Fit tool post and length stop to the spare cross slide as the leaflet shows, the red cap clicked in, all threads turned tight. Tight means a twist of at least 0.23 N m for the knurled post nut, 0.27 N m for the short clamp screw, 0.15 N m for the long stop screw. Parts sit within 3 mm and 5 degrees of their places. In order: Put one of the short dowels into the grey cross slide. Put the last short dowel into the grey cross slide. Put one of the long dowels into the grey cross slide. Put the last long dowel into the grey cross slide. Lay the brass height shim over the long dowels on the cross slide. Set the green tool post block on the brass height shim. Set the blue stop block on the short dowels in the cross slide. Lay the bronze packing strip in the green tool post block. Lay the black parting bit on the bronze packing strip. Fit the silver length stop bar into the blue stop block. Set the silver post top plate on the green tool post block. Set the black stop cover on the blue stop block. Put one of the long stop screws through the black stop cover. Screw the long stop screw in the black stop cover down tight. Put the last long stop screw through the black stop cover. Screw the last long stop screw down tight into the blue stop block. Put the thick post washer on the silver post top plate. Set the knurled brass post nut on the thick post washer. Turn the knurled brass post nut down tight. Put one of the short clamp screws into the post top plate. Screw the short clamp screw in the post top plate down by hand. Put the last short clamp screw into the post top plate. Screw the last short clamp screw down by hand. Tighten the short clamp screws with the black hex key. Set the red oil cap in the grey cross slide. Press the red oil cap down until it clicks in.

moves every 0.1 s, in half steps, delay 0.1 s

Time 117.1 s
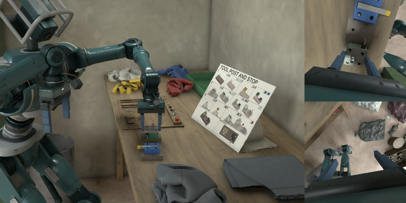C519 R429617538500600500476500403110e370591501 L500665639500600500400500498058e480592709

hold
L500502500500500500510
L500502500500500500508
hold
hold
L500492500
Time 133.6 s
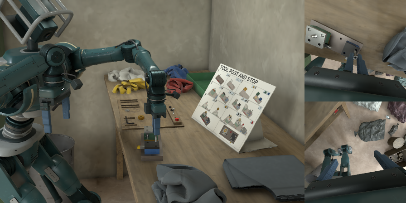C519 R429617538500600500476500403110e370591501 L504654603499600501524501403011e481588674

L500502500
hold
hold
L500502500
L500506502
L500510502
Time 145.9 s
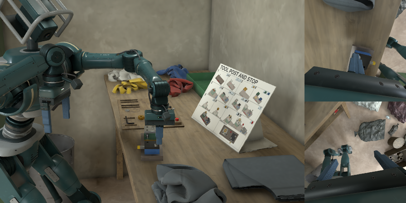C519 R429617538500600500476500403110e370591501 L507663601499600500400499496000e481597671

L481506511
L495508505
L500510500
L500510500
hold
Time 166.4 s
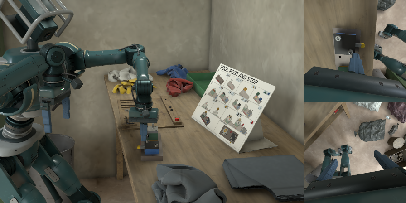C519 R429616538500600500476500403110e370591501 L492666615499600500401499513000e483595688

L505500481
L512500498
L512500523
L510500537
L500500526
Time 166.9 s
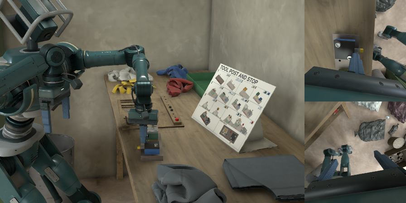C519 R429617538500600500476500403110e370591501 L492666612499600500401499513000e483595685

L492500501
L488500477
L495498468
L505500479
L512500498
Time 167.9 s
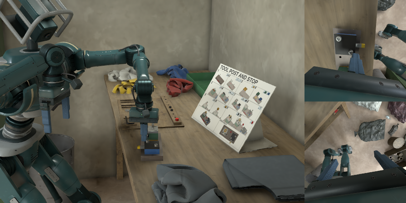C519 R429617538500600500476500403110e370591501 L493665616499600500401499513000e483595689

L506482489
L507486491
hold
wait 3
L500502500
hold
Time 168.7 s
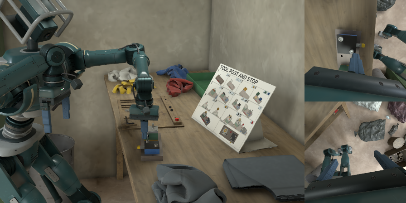C519 R429617538500600500476500403110e370591501 L493662614499600500401499513000e483594688

hold
hold
L511502490500500500519
L522504483
L516506487
L506508497
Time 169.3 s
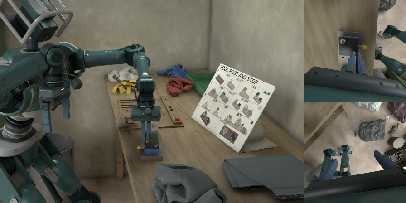C519 R429617538500600500476500403110e370591501 L495663612499600500401499513010e483594685

L500510500
L500510500
hold
hold
hold
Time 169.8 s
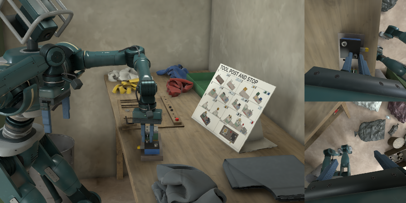C519 R429617538500600500476500403110e370591501 L496665612499600500401499513019e483596685

L500500500500498500481
hold
hold
hold
L500500500500522500500
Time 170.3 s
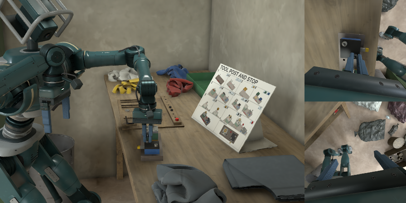C519 R429617538500600500476500403110e370591501 L496665612499600500401499512010e483596685

L500500500500558500500e500496498
L500500500500564500500
L500500500500536500500
hold
hold
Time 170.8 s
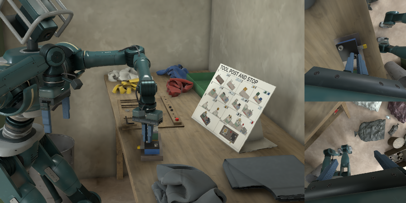C519 R429617538500600500476500403110e370591501 L496665612499600500411499545010e483595685

L500500500500540500500
L500500500500572500500
L500500500500554500500
L500500500500522500500
hold
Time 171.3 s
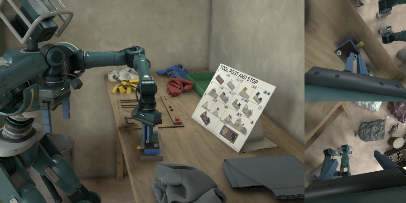C519 R429617538500600500476500403110e370591501 L496665612499600500431499572011e483596685

hold
L500500500500502500524
hold
hold
hold
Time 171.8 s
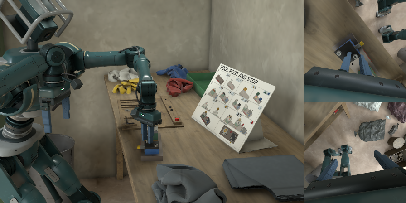C519 R429617538500600500476500403110e370591501 L496665612499600500432499573030e483596685

hold
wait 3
L500496502
L498482510
L493468523
L488468552500498500500
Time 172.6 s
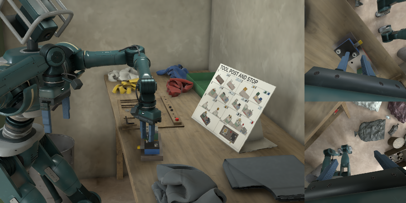C519 R429617538500600500476500403110e370591501 L496663613499600500432499573035e483595686

L482474584
L476484605500498500500
L473492615
L473500617502498500500e466494610
L473502617e456496610
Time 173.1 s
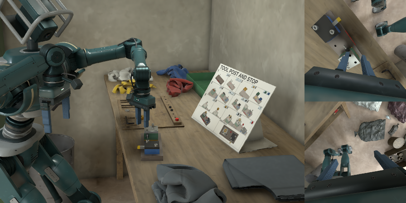C519 R429617538500600500476500403110e370591501 L490658639500600500431500572035e480592709

L473500617500498502500e444506614
L472500620500496502500e434508609
L474502619
L474502619
L473502617500498500500
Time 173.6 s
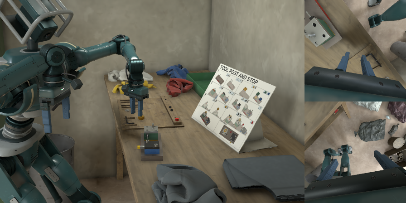C519 R429617538500600500476500403110e370591501 L483658670500600500429500571035e463593739

L473500617502496500500
L471500618
L474500619502498502500
L474502619500498502500
L473504617
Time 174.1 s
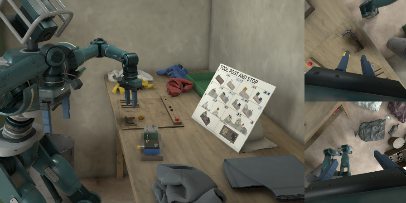C519 R429617538500600500476500403110e370591501 L476658702500600500428500569035e433602761

L475516613502498500500e386536519
L476532607502496500500e398532509
L482552580e433520500
L488566554e458506500
L496558527e488500498
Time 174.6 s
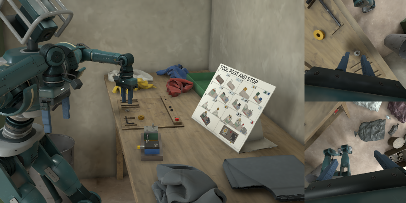C519 R429616538500600500476500403110e370591501 L470666728500600499426500568035e405610765

L498542510e496498501
L500520502e502498500
Le500502500
hold
hold
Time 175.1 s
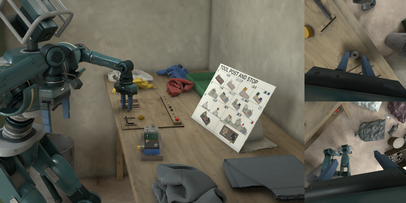C519 R429617538500600500476500403110e370591501 L469674731500600500426500568035e403610765

L502504498
L504508497
L504512499
L502514500
hold
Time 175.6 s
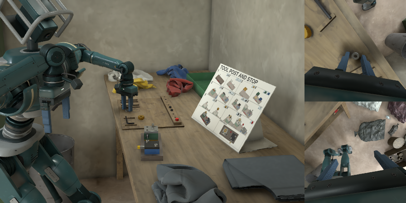C519 R429617538500600500476500403110e370591501 L470676730500600500426500567035e404609765

L500504500
hold
hold
L500502500500500500465
hold
hold
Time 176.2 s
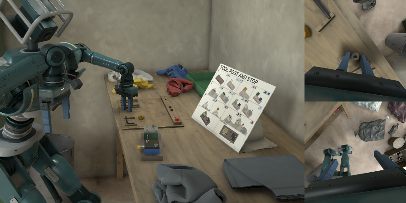C519 R429617538500600500476500403110e370591501 L470676730500600500426500567028e405609765

hold
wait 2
L500498500
L500494500
L503484493
L507474483
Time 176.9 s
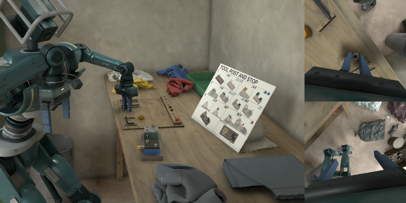C519 R429617538500600500476500403110e370591501 L470676730500600500426500567022e404609765

L514468461
L523466436500498500500
L529466415
L535468400500498500500
L536472393500498500500
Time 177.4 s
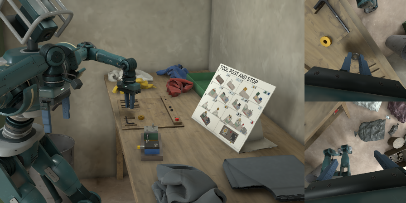C519 R429617538500600500476500403110e370591501 L475668717500600500426500567022e417606765

L536474393498498500500
L538474393498498500500e610460451
L538474391500498500500
L539472395500496500500
L536474393
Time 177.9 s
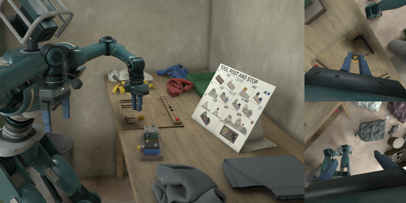C519 R429617538500600500476500403110e370591501 L485660688500600501424499565022e448597753

L538472393
L538474393500498498500
L536476393
L538476393500498500500e558476400
L536486402e545480408
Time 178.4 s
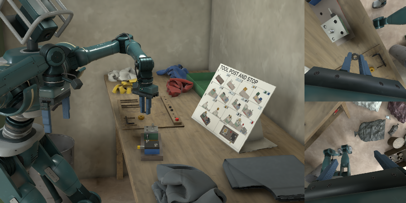C519 R429617538500600500476500403110e370591501 L495653659500600501423499563022e470589729

L531500412498498498500
L521514438
L511524468
L506522489
L502512498500500500500
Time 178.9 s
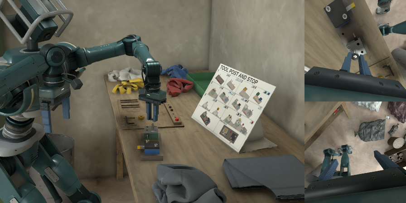C519 R429617538500600500476500403110e370591501 L501654639500600501422499562022e479588710

hold
hold
hold
L500502500
L500504500
L500508500
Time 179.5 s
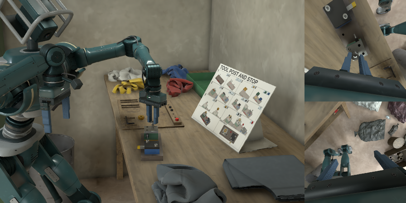C519 R429617538500600500476500403110e370591501 L501656639500600500422499562022e479589710

L500510500
L500512500
L500512500
L500508500
hold
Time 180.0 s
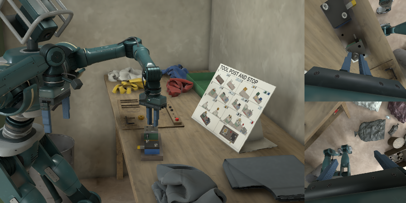C519 R429617538500600500476500403110e370591501 L501659639500600501422499562022e479590710

hold
L500510500
L500520500
L500518500
L500512500
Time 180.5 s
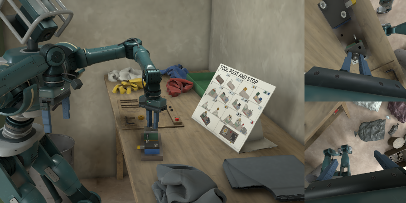C519 R429617538500600500476500403110e370591501 L501662639499600501422499562022e480592709

hold
hold
hold
L500502502500500500510
L500502502500500500508
hold
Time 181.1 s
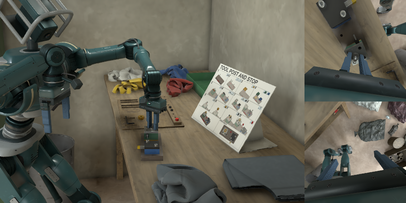C519 R429617538500600500476500403110e370591501 L501663639500600500422499562027e480592709

L500502500
L500498500
L500488500
L500474502500498500500
L497460509500494500500
L492454529500480500500
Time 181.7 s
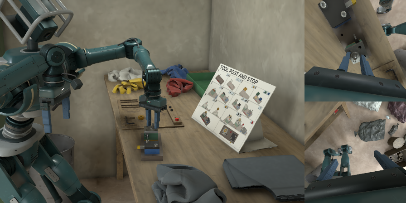C519 R429617538500600500476500403110e370591501 L502660639499600500422499562030e479591710

L488456556500460500500
L482466584500440500500e462480581
L477482605500426500500e450488595
L475492615500420500500
L473498617500418500500
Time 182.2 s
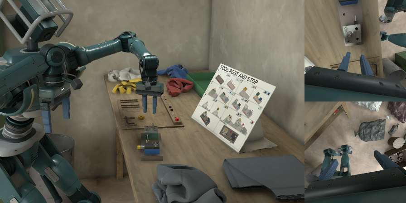C519 R429617538500600500476500403110e370591501 L498650657500600500403500524030e471586727

L473502617500418500500
L475506615500416502500
L476520611500420502500
L479540598500430502500
L483560577502446500500
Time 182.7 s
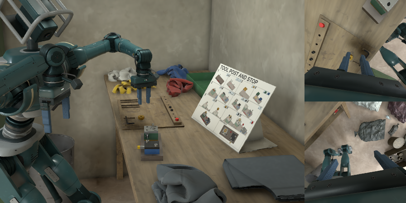C519 R429617538500600500476500403110e370591501 L491652688500600500413499450030e450593751

L489574550502464500500
L494572527500482500500
L498554510500494500500
L500532502
hold
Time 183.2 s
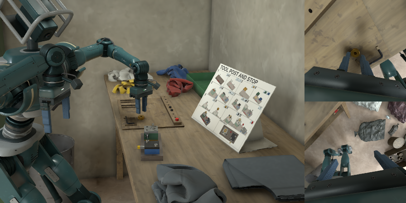C519 R429617538500600500476500403110e370591501 L488668700499600500432499426030e441600757

L500502500500500500500
hold
hold
L500500500500500500511
hold
hold
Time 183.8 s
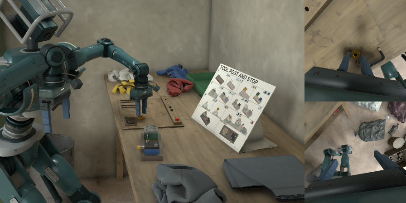C519 R429617538500600500476500403110e370591501 L488670700499600500432499426033e441600757

hold
L500508500
L500520500
L498526500
L498520498
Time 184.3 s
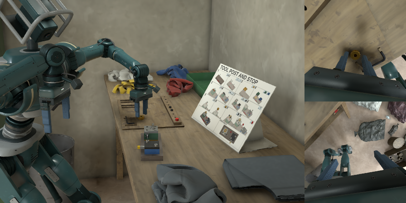C519 R429617538500600500476500403110e370591501 L488672700499600500432499426041e442601757

L498510498
L500504500
hold
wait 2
L500500500500500500460
hold
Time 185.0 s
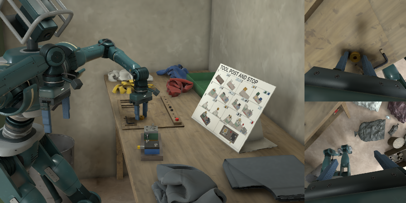C519 R429617538500600500476500403110e370591501 L488675700499600500432499426041e442601757

hold
hold
hold
hold
L500498500
L500492500
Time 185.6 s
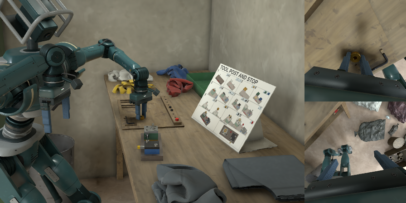C519 R429617538500600500476500403110e370591501 L488675700499600500432499426028e442601757

L501484494500496500500e504490497
L504476485500490500500
L507468469500482500500
L510462448500468500500
L517458427500454500500e558472459
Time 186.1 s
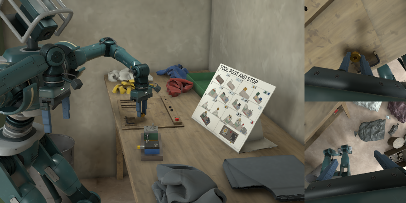C519 R429617538500600500476500403110e370591501 L489669695499600500441500419028e444599755

L519460412500444500500e570462443
L521460402500440500500e573464434
L523460397500438500500
L523462397500436500500
L521464398500434500500
